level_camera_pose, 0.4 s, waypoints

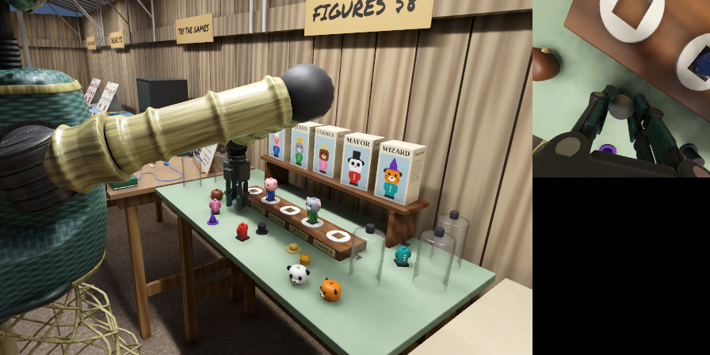R -94 471 1133, 0 100 0, 78 0 -62, 34. Base. Camera 505, 1 32 95, 100 -2 0
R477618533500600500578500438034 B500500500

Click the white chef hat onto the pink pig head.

R481588534500600500578500438025
